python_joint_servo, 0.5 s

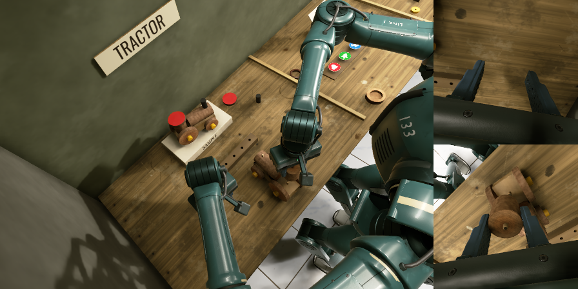R joints 97 -9 -91 96 -83 87 -38, 289 134 139, -1 -1 -100, 60 80 -1, 41. L joints 109 69 -108 115 -84 87 -151, 403 318 139, 1 0 -100, 26 96 0, 58. Torso joints 347. Base. Camera 203 434 827, 38 -33 -86, -82 -55 -16
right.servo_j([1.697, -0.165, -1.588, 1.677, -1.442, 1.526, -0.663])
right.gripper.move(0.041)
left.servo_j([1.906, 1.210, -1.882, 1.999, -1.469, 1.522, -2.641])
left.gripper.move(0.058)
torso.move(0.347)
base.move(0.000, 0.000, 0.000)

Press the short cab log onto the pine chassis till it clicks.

right.servo_j([1.653, -0.199, -1.639, 1.642, -1.491, 1.479, -0.666])
right.gripper.move(0.031)
